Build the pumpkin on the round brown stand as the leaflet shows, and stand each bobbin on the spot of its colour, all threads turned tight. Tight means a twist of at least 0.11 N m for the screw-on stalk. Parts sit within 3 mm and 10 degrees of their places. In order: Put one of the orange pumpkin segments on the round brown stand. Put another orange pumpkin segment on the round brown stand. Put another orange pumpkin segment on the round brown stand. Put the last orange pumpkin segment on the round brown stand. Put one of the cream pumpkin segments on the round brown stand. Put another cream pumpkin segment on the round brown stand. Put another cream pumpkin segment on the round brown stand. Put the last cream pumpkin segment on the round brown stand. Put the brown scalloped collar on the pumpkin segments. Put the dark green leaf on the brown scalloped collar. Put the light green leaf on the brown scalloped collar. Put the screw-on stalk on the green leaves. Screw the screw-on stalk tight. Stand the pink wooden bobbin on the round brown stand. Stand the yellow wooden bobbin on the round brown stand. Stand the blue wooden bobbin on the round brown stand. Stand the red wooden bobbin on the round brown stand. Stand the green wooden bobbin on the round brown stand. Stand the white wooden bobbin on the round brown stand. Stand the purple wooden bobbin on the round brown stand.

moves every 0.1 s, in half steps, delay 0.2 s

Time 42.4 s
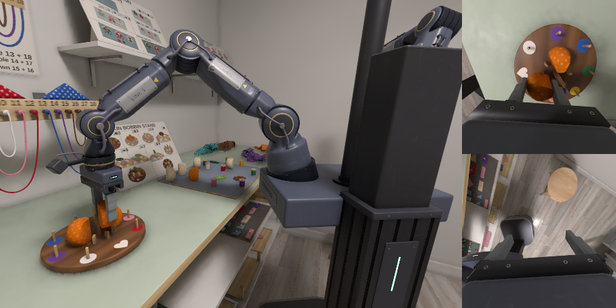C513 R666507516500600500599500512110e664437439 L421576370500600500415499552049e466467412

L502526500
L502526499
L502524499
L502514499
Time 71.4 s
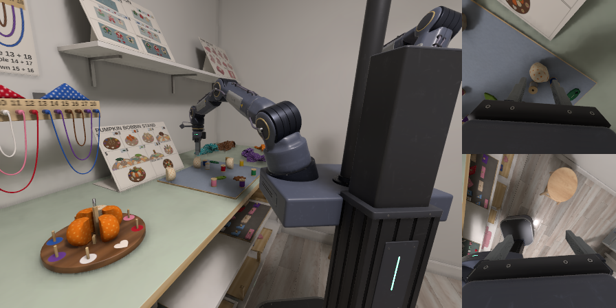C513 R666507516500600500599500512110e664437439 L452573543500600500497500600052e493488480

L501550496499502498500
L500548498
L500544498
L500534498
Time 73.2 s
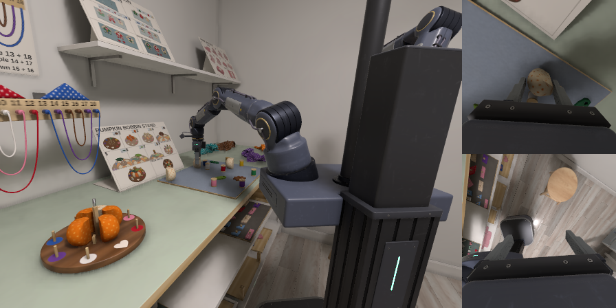C513 R666507517500600500599500512110e664437439 L452587542501600500498500600050e491497482

L499494496502502500490
L498470485502502500490
L493444469500504500500
L483430442500510500500
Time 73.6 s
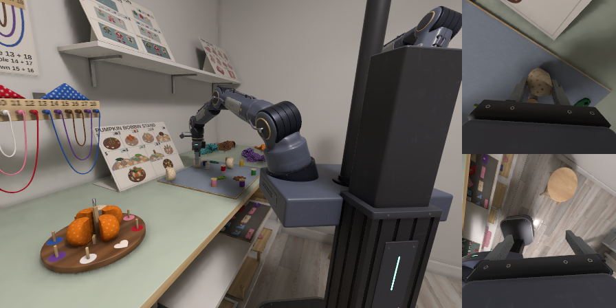C513 R666507517500600500599500512110e664437439 L452586542500600500499500600049e491497482

L477436418500518500500
L471446402500520500500
L469456393498520500500
L467466391498520500500
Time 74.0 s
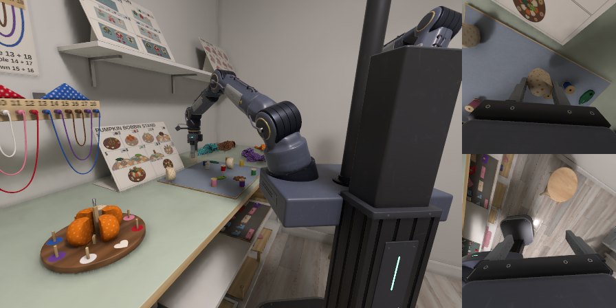C513 R666507516500600500599500512110e664437439 L448574530500600501507499600049e490481475

L468470389498520500500
L468472387500520500500
L468474387500520500500
L468474389500520500500
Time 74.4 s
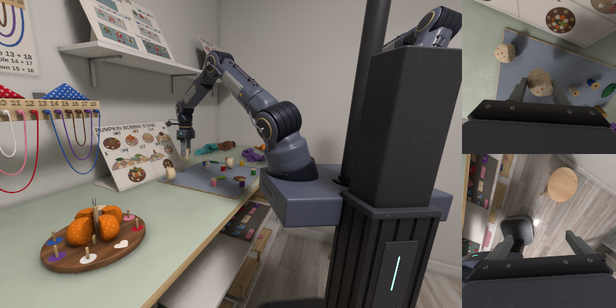C513 R666507516500600500599500512110e664437439 L441567508500600500521500598049e487467462

L468474389498520500500
L469474391498520500500
L468476389498520500500
L468476389500518500500
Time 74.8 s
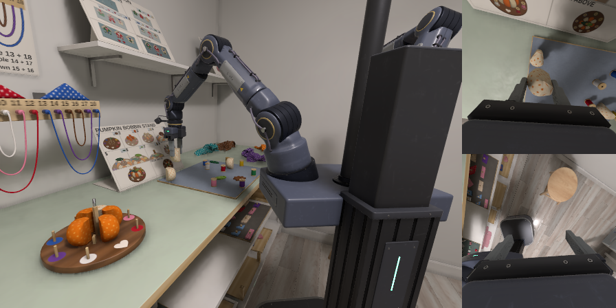C513 R666507516500600500599500512110e664437439 L434562485500600500535500594049e484458448

L468474389500518500500
L470474390500520500500
L469474391500520500500
L468476389500520500500
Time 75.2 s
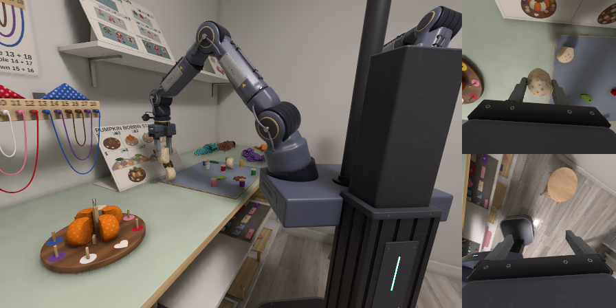C513 R666507516500600500599500512110e664437439 L427557463500600500547500588049e483453435

L467476391500520500500
L466474387498520500500
L468474387498520500500
L469476391500520502500
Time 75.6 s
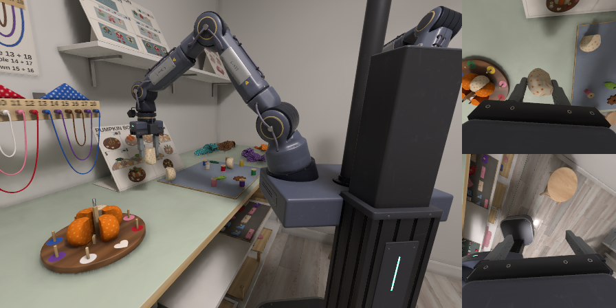C513 R666507516500600500599500512110e664437439 L421552441501600500560499580049e483450426

L468476389500520502500
L469474391500520500500
L468476389500520500500
L470478390500520500500
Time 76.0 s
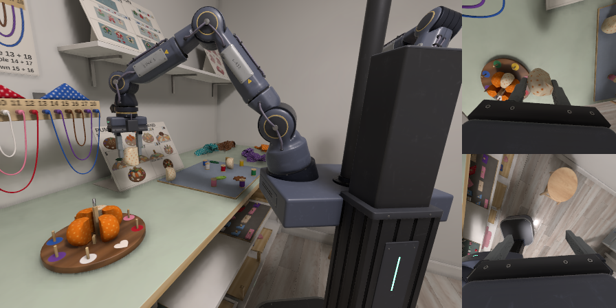C513 R666507516500600500599500512110e664437439 L414547418500600500570500571049e482450419

L468480389500520500500
L468488389500520500500
L469502391500520500500
L471524392500520502500
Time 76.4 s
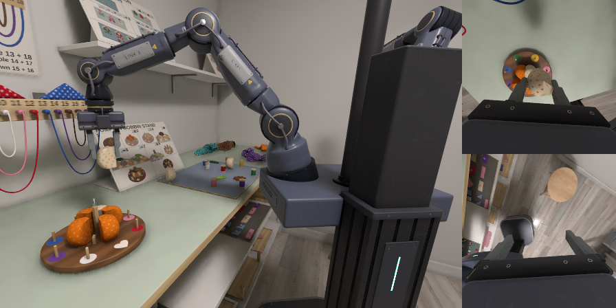C513 R666507516500600500599500512110e664437439 L407543396501600500580499560049e478454413

L474546405500518502500
L479572425500516502500
L486586449500512502500
L493582471
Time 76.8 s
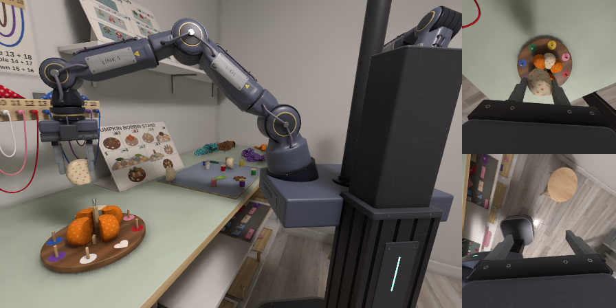C513 R666507516500600500599500512110e664437439 L401550375501600500587499549049e470463404

L497564487
L500534498
L502512499500500500500
hold
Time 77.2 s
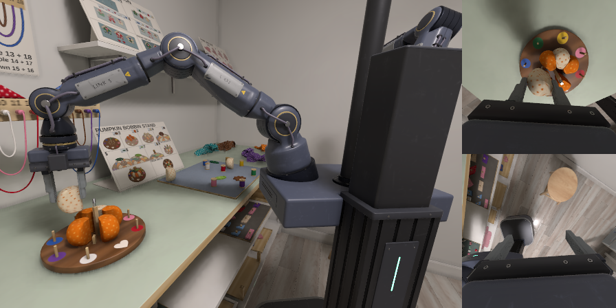C513 R666507516500600500599500512110e664437439 L399565370500600500589500545049e464473400

L502498500
hold
hold
L504498501
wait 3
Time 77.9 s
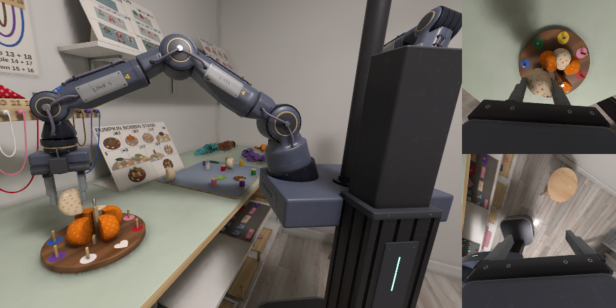C513 R666507516500600500599500512110e664437439 L399566370500600500589500545049e463474400

L504502501500496500500
L506510501500492500500
L506520501
L504530499
L504534499
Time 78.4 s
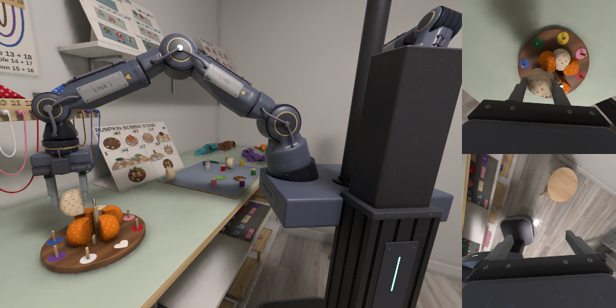C513 R666507516500600500599500512110e664437439 L400567371500600500588500547049e463474400

L504536499
L504534501
L504530501
L502516500
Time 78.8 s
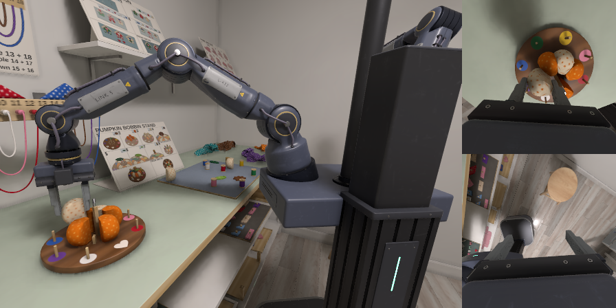C513 R666507516500600500599500512110e664437439 L400574371500600500588500548049e462477400

hold
hold
L502500499
L502496499
L502494499
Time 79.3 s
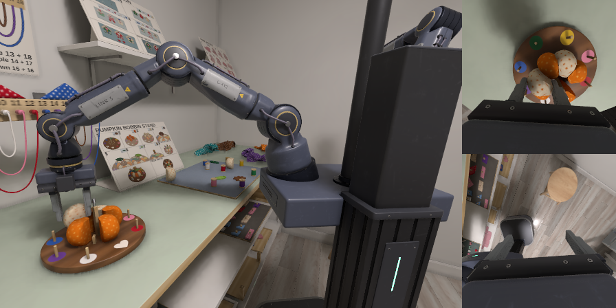C513 R666507516500600500599500512110e664437439 L400577371501600500588499548049e461478399

hold
L500502498
L500508498
L502508499
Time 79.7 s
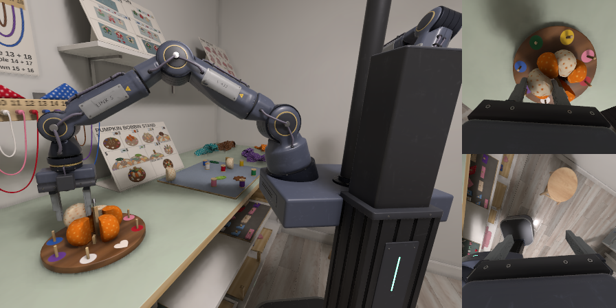C513 R666507516500600500599500512110e664437439 L401576371500600500588500548049e461478399

hold
hold
hold
hold
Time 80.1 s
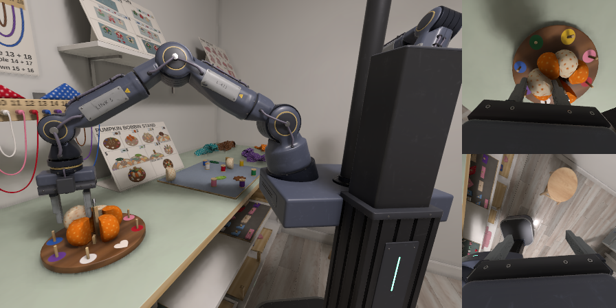C513 R666507516500600500599500512110e664437439 L401578371500600500588500548049e461479399

L500498498
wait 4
L502500500
L502506500
L502514500
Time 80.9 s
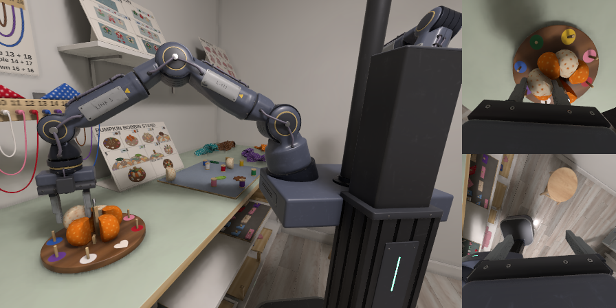C513 R666507516500600500599500512110e664437439 L400578370500600500588500548049e461479399

L500518500
L502520500
L502518499
L502516500
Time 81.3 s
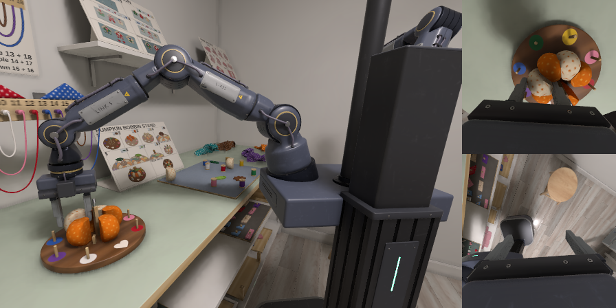C513 R666507516500600500599500512110e664437439 L400581371501600500588500548049e460480399

L502510499
hold
hold
L500500498500500500510
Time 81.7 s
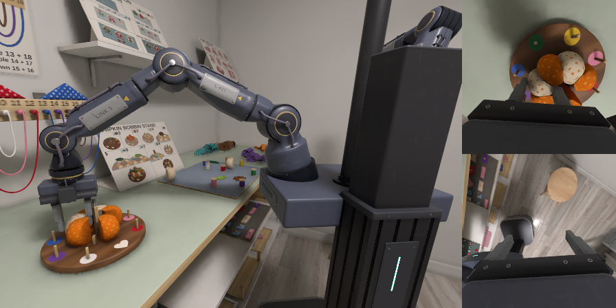C513 R666507516500600500599500512110e664437439 L400584371500600500588500548049e459482399

L499500498500500500504
hold
hold
L504500501
hold
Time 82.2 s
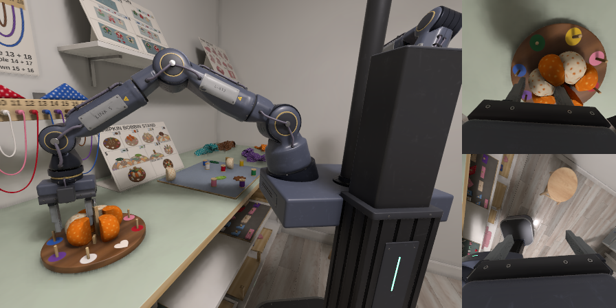C513 R666507516500600500599500512110e664437439 L400584370500600500588500548057e459483398

hold
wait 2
L502468500
L502434500
L502402499
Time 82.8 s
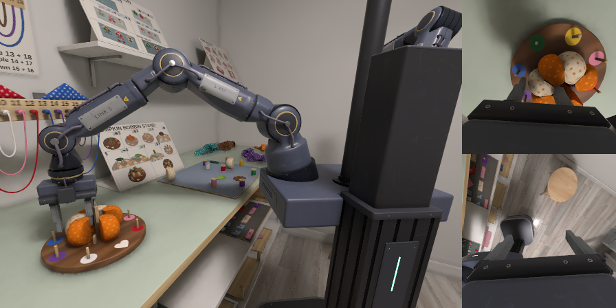C513 R666507516500600500599500512110e664437439 L400584371501600500588499548053e459483398

L504392501
L502384507500502500500
L505390520500506498500
L514420551500514498500
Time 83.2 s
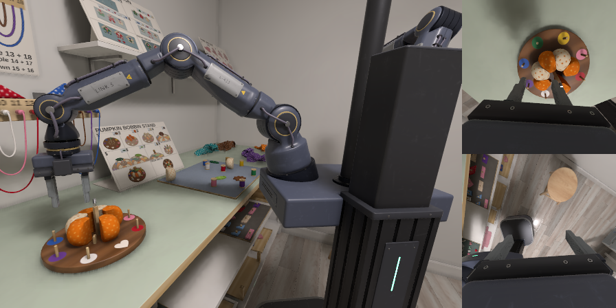C513 R666507516500600500599500512110e664437439 L400564371500600500588500548053e464473400

L521452581500520500500
L526488605502524500500
L527510610500524500500
L527522610500524500500
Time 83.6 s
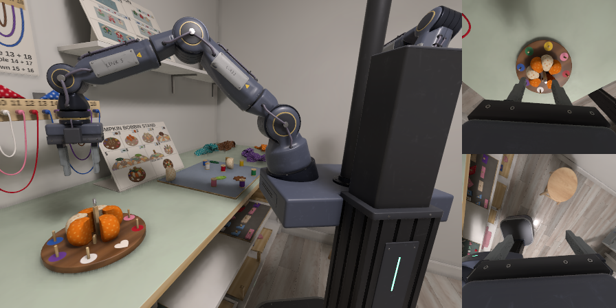C513 R666507516500600500599500512110e664437439 L403550383500600500592500539053e470462405

L527522610500524500500
L527522608500522500500
L527524610500524500500
L527522610502524500500
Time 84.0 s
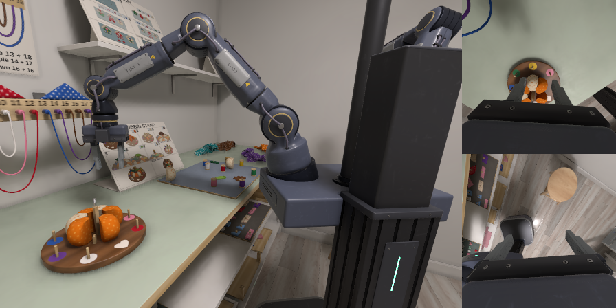C513 R666507516500600500599500512110e664437439 L408554406500600500597500522053e475456412

L525522607502524500500
L527522610500524500500
L527524610500524500500
L526524611500524500500
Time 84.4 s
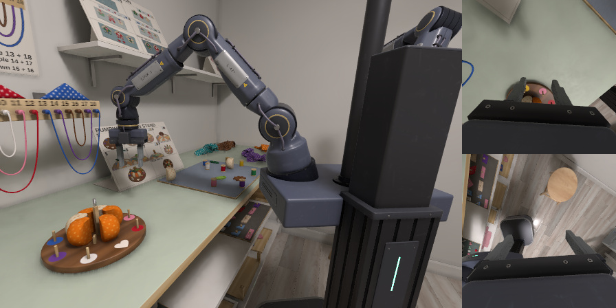C513 R666507516500600500599500512110e664437439 L413559428500600500600500506053e477455419

L526524605500522500500
L527522608500524500500
L528522606500524500500
L527522610502524500500
